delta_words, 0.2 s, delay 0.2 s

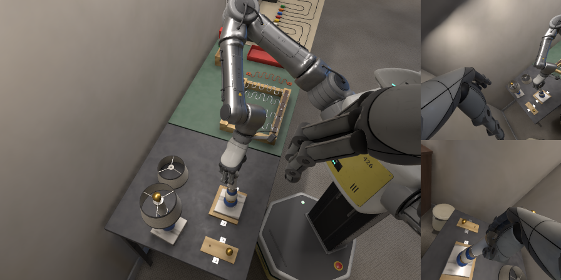R 71 875 463, 1 100 -1, -58 0 -82, 29, tips 15 28 134, 25 73 135, 7 72 135, -11 43 70. L 149 249 129, 0 100 -1, 89 0 -46, 104, tips 9 10 133, 25 -112 135, 6 -113 135, -11 -113 131. Base. Camera 1915, -1 82 58, 100 1 0

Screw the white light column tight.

R right 1 cw 29 close 16t501514496i499494499m500493497r500500495 L away 1 tipaway 0 B500500500
